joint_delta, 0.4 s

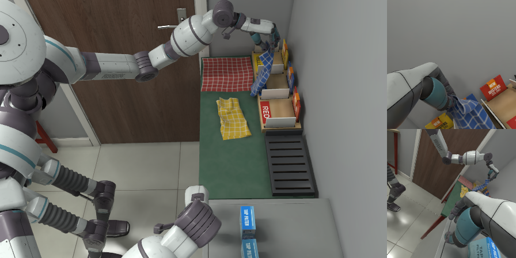R joints 78 59 -40 112 103 -83 -45, 613 -240 190, 1 0 -100, 0 100 0, 36, tips 21 30 153, 30 86 154, 6 86 155. L joints 67 37 -2 90 41 -65 -3, 906 472 244, 42 -3 -91, -90 8 -42, 0, tips 17 -45 154, 26 -61 154, 6 -60 154. Torso joints 424. Base. Camera 689 -648 1125, -8 62 -78, 100 3 -8

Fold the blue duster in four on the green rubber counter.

R500500500500500500500501t500500500i500500500 L529488484457494516485500t507471489i503516493m501507496 B500500500
